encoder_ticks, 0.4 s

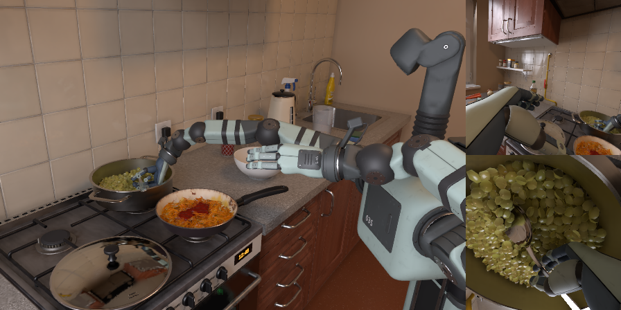R joints 106 38 48 36 25 -41 112, 739 -420 94, 95 25 -16, -20 13 -97, 6, tips 13 30 105, 20 48 105, 5 49 105, -9 34 56. L joints 146 54 89 139 53 15 34, 409 42 351, 32 -83 -46, -94 -20 -30, 81, tips 13 10 103, 18 -89 104, 3 -89 105, -11 -90 102. Torso joints 650. Camera 589 721 629, -13 -92 -36, -99 13 3
3249,2482,2595,2457,2330,1580,3327,6,13,30,105,20,48,105,5,49,105,-9,34,56,3709,2668,3059,3629,2651,2220,2439,81,13,10,103,18,-89,104,3,-89,105,-11,-90,102,650

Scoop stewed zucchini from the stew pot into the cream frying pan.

3284,2456,2545,2445,2420,1573,3366,13,13,26,105,20,53,105,5,53,106,-9,34,56,3709,2668,3059,3629,2651,2220,2438,81,13,10,103,18,-89,104,3,-89,105,-11,-90,102,650
